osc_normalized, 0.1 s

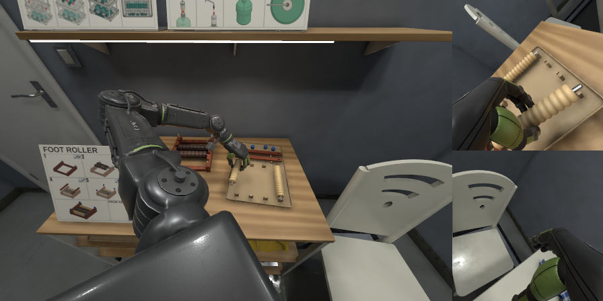R 454 -188 381, 0 0 -100, 100 0 0, 96, tips 15 -12 123, 21 106 124, 4 106 125, -13 107 122, -28 104 102. L 316 453 92, -1 1 -100, -73 69 1, 25, tips 15 -26 124, 24 -66 125, 7 -66 126, -10 -40 59, -21 -40 53. Base. Head 62 42. Camera 60 75 600, 35 66 -67, 88 -47 0

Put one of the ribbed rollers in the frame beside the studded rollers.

[0.000, 0.000, 0.000, 0.000, 0.000, 0.000, -1.00, 0.000, 0.000, 0.000, 0.000, 0.000, 0.000, 0.000, 0.000, 0.000, 0.000, 0.000, 0.000, 0.000, 0.000, 0.000, -0.057, 0.064, 0.020, 0.021, 0.006, -0.114, 0.78, 0.000, 0.000, 0.000, 0.000, 0.000, 0.000, 0.000, 0.000, 0.000, 0.000, 0.000, 0.000, 0.000, 0.000, 0.000, 0.000, 0.000, 0.000, 0.000, 0.000]
